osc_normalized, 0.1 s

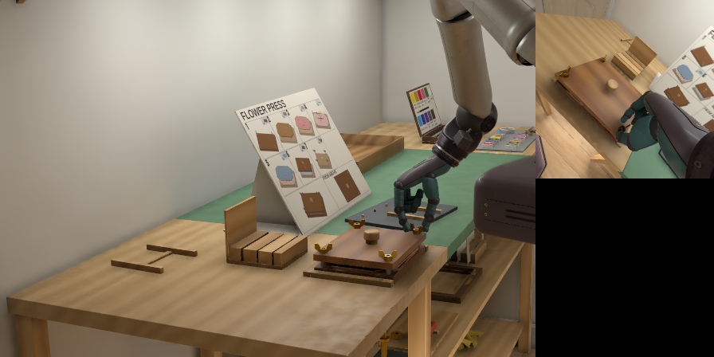R 463 -138 59, -7 9 -99, 81 58 0, 9, tips 13 29 125, 15 62 126, 6 44 74, -10 40 66, -22 39 60. Base. Camera -477 1111 505, 72 -66 -22, -68 -73 -4

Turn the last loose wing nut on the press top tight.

[0.053, 0.015, -0.003, 0.000, 0.005, -0.054, 0.79, 0.000, 0.000, 0.000, 0.000, 0.000, 0.000, 0.000, 0.000, 0.000, 0.000, 0.000, 0.000, 0.000, 0.000, 0.000, 0.000, 0.000, 0.000]
